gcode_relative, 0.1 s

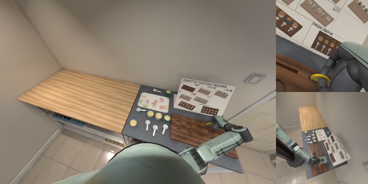R 585 -482 30, 11 8 -99, 98 -18 9, 0, tips 22 46 128, 25 66 131, 8 54 76, -13 52 67. Base. Camera 107 21 787, 66 18 -73, 26 -96 0

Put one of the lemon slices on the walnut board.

G91 G1 X0.1 Y-0.1 Z-1.8
